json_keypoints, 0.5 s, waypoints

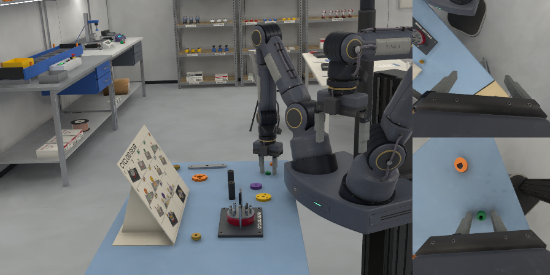R 93 -420 14, 0 0 -100, -61 79 0, 42. L 311 350 383, 0 0 -100, -31 95 0, 110. Base. Camera 1034 1340 775, -35 -89 -29, -93 38 -5
{"right": {"points": [92.8, -420.6, 134.0, 111.7, -444.7, 13.8, 73.4, -395.3, 14.1]}, "left": {"points": [310.8, 350.1, 502.8, 290.7, 411.6, 382.6, 331.0, 287.9, 383.0]}, "base": [0.0, 0.0, 0.000]}

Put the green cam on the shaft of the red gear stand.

{"right": {"points": [92.3, -420.7, 134.4, 104.4, -436.0, 14.3, 79.8, -404.4, 14.5]}, "left": {"points": [310.7, 350.1, 502.7, 290.6, 411.6, 382.6, 330.9, 288.0, 382.9]}, "base": [-0.1, 0.1, 0.000]}
